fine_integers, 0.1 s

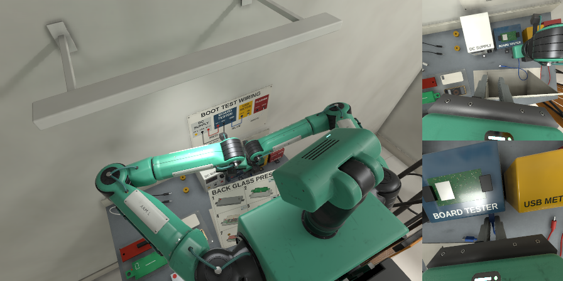R 489 -125 50, 6 -1 -100, 2 -100 2, 11. L 419 32 282, 25 -9 -96, -35 -94 0, 26. Base. Camera -43 288 1108, 59 -24 -77, -43 -90 -5
48950,-12472,4990,31254,321,965,1114,41935,3244,28166,30198,-5393,4102,2554,0,0,0

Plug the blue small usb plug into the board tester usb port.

49319,-12503,5585,31244,343,1267,0,41921,3247,28180,30195,-5394,4108,2554,2,1,-2
